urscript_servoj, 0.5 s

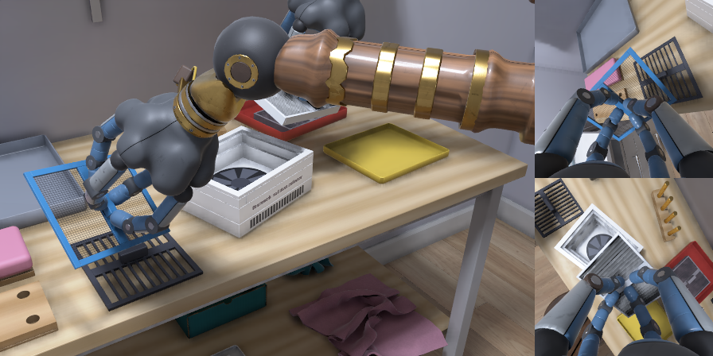R joints 5 3 -33 103 0 -83 124, 600 15 197, 35 16 -92, -7 -98 -20, 5, tips 0 -11 178, 26 1 178, 0 14 178, -27 1 178. L joints 26 -14 -5 106 0 -48 68, 598 417 160, 66 22 -72, 7 -97 -23, 6, tips 0 12 178, 27 0 178, 0 -14 178, -27 0 178. Torso joints 606. Base. Camera 59 787 544, 53 -69 -49, -79 -62 0
servoj([0.0946, 0.0485, -0.5815, 1.8018, 0.0012, -1.4475, 2.1711]) # right
rq_move(248) # right
set_thumb([0.000, -0.011, 0.178]) # right
set_index([0.026, 0.001, 0.178]) # right
set_middle([0.000, 0.014, 0.178]) # right
set_ring([-0.027, 0.001, 0.178]) # right
servoj([0.4468, -0.2388, -0.0915, 1.8492, 0.0083, -0.8422, 1.1840]) # left
rq_move(248) # left
set_thumb([0.000, 0.012, 0.178]) # left
set_index([0.027, 0.000, 0.178]) # left
set_middle([0.000, -0.014, 0.178]) # left
set_ring([-0.027, 0.000, 0.178]) # left
set_torso([0.606])
set_base([0.000, 0.000, 0.0000])

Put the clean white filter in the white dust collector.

servoj([-0.1312, 0.4254, -0.6226, 1.3374, 0.2202, -1.5838, 2.3462]) # right
rq_move(255) # right
set_thumb([0.000, 0.007, 0.166]) # right
set_index([0.000, 0.001, 0.163]) # right
set_middle([0.000, -0.011, 0.161]) # right
set_ring([0.000, 0.000, 0.162]) # right
servoj([0.4468, -0.2417, -0.0898, 1.8526, 0.0116, -0.8411, 1.1811]) # left
rq_move(255) # left
set_thumb([0.003, -0.005, 0.167]) # left
set_index([0.000, -0.001, 0.163]) # left
set_middle([0.001, 0.015, 0.157]) # left
set_ring([-0.003, 0.000, 0.165]) # left
set_base([0.000, 0.000, -0.0001])
